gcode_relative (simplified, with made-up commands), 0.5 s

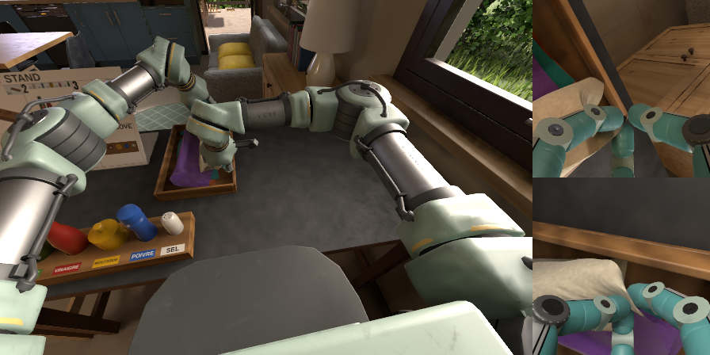R 557 45 61, 47 5 -88, -78 50 -39, 0, tips 0 -1 139, 10 8 148, -7 5 146. L 778 86 130, 58 -16 -80, 82 10 57, 5, tips 0 15 147, 8 -3 146, -8 -3 146. Base. Head -10 48. Camera 105 -13 478, 65 -12 -75, -17 -98 0

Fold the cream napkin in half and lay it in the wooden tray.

T1 G91 G1 X-0.7 Y1.8 Z-1.6 A-0.5 B0.2 C0.0 S0.0
T2 G91 G1 X0.7 Y5.6 Z-10.3 A0.0 B0.0 C0.0 S0.0
